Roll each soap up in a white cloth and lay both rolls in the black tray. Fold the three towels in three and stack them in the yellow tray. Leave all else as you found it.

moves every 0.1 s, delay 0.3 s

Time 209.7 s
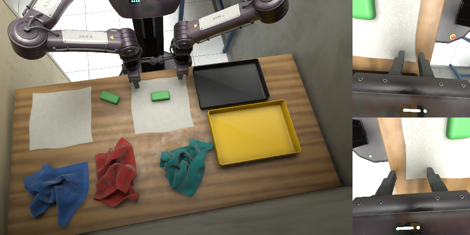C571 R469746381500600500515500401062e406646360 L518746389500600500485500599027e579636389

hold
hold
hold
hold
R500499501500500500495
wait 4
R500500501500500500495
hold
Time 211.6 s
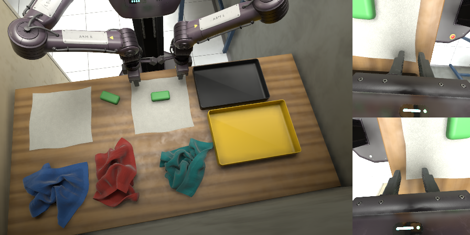C571 R469746381500600500515500401038e406646361 L518746389500600500485500599027e579636389

R500500501500500500496
hold
hold
hold
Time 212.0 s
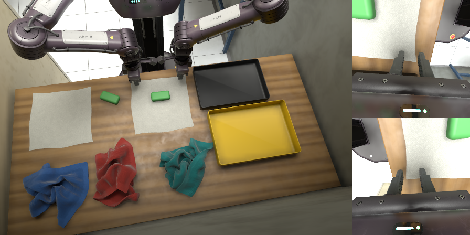C571 R469746381500600500515500401028e406646360 L518746389500600500485500599027e579636389

hold
R500500500 L500500500
R500501499 L500502499
R500503498 L500504497
R500505498 L501506496
R501507498 L501507495
R501508499 L500507496
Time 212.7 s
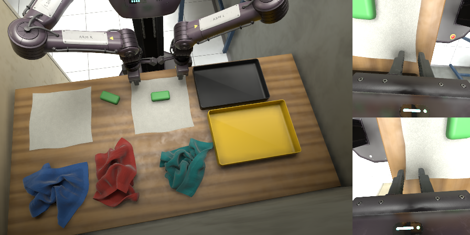C571 R469747380500600500515500401028e406647360 L518747388500600500485500599027e579636389

R500507499 L500507498
R499505500 L500506499
R499503501 L500503500
R500502501499500499500 L500502501
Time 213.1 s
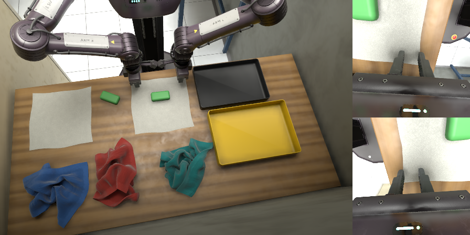C571 R469750379500600500515500401028e406649360 L518750386500600500485500599027e579639388

hold
R500500501500500500500
hold
hold
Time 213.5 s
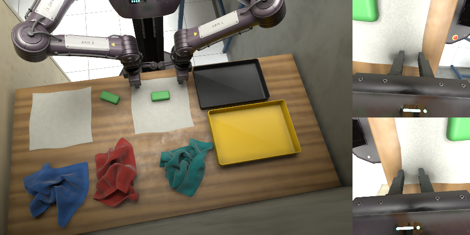C571 R469752379500600500515500401028e406650360 L518752385500600500485500599027e579639388

hold
R500500501
R500501501 L499501501
hold
R500502501
L500502501
R500501501
L500501501
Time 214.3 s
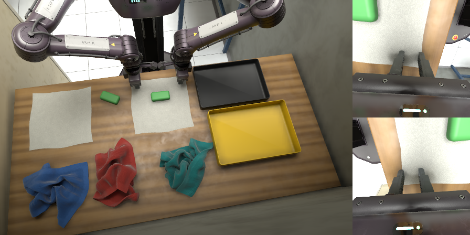C571 R469752379500600500515500401028e406650360 L518752385500600500485500599027e578639387

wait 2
R500501501500500500497 L500501501500500500497
hold
R500502501
L500502501500500500497
R500501501500500500497
L500501501500500500497
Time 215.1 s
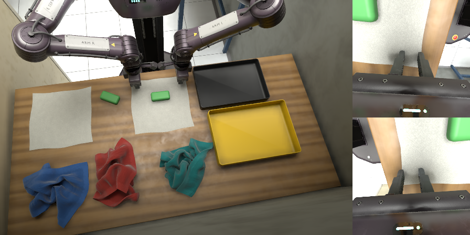C571 R469752379500600500515500401026e406650360 L518752386500600500485500599025e579640388

R500502500499500500497
L500502501500500500497
R499501500500500500497
L500501501500500500497
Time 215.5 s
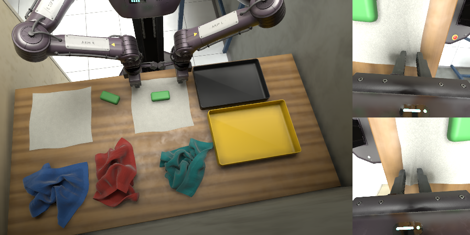C571 R469752379500600500515500401020e406650360 L518752386500600500485500599021e578640388

R500501500500500500497
L500502500500500500497
R500502501499500500497
L500501501500500500497
